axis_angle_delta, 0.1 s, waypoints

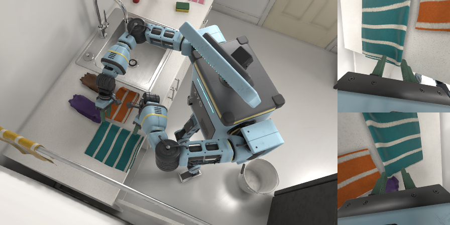R 523 -178 985, 24 43 -87, 64 60 48, 40. L 386 -61 981, 41 23 -88, -65 -60 -46, 41. Base. Camera 472 400 2173, -21 -38 -90, -94 34 7

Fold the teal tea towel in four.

right position: -0.3 0.5 0.3; rotation: 0.07 0.35 -0.93 15.5
left position: 1.2 0.3 0.1; rotation: -0.02 0.34 -0.94 15.4
base: 0.0 0.0 0.0
